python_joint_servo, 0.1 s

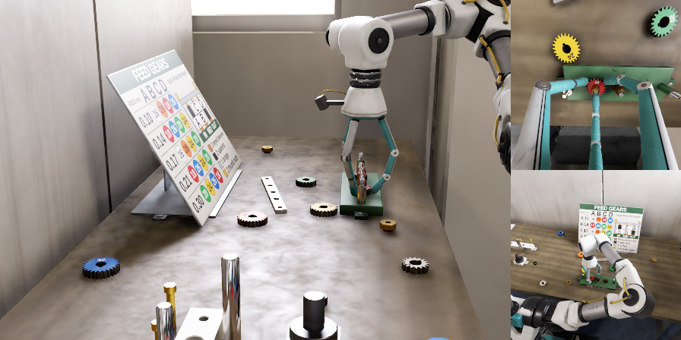R joints 13 121 17 124 -57 83 -24, 406 -285 928, 0 0 -100, -48 -88 -1, 34, tips 0 -23 199, 20 12 199, -21 12 199. Torso joints 156. Base. Camera 429 957 1324, 14 -95 -28, -99 -15 -1
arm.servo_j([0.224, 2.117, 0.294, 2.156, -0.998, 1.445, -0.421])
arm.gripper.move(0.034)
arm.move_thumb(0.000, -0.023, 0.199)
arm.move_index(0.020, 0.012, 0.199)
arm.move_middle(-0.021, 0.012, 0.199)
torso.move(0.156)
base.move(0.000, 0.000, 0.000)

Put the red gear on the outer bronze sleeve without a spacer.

arm.servo_j([0.223, 2.116, 0.292, 2.157, -1.001, 1.444, -0.421])
arm.gripper.move(0.022)
arm.move_thumb(0.000, -0.020, 0.198)
arm.move_index(0.017, 0.010, 0.199)
arm.move_middle(-0.017, 0.010, 0.198)
